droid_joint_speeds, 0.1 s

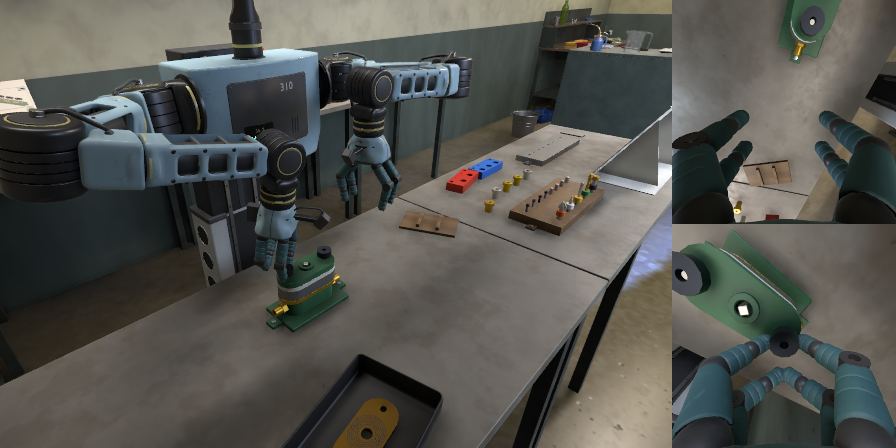R joints 99 52 -107 135 -88 84 -45, 308 -156 118, -9 -7 -99, 61 -80 0, 21, tips 19 -18 130, 19 19 131, -19 4 127, -19 -6 127. L joints 92 36 -84 128 -85 95 -74, 329 72 190, 0 0 -100, -97 -25 0, 69, tips 18 43 131, 19 -42 131, -19 -43 131, -19 42 131. Torso joints 735. Base. Camera 834 -503 554, -63 60 -49, 70 72 -2

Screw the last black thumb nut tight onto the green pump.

[0.03, 0.13, -0.05, 0.08, 0.00, -0.29, 2.18, 0.94, 0.000, 0.000, 0.000, 0.000, 0.000, 0.000, 0.000, 0.000, 0.000, 0.000, 0.000, 0.000, 0.01, 0.00, 0.01, 0.00, 0.01, 0.00, 0.00, 0.38, 0.000, 0.000, 0.000, 0.000, 0.000, 0.000, 0.000, 0.000, 0.000, 0.000, 0.000, 0.000, -0.003, 0.000, 0.000, 0.00]
